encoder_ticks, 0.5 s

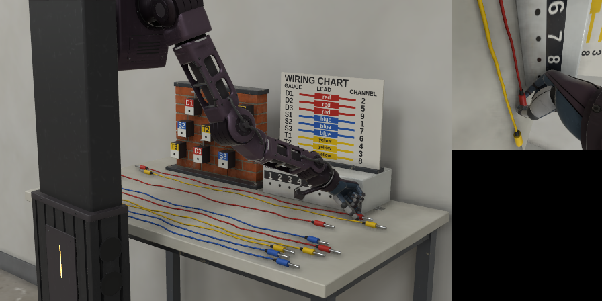R joints 14 15 3 52 -16 -19 -18, 518 -368 12, 18 -62 -76, 96 29 -1, 9, tips 13 23 104, 13 54 106, 5 36 62, -9 34 56, -18 33 50. Torso joints 873. Base. Camera -913 -1335 561, 68 70 -22, 72 -70 0
2209,2214,2079,2642,1864,1832,1843,9,13,23,104,13,54,106,5,36,62,-9,34,56,-18,33,50,873,0,0,2048

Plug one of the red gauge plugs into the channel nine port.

2209,2214,2079,2641,1864,1832,1843,0,13,35,102,15,40,102,5,36,60,-9,34,54,-18,33,48,873,0,0,2048
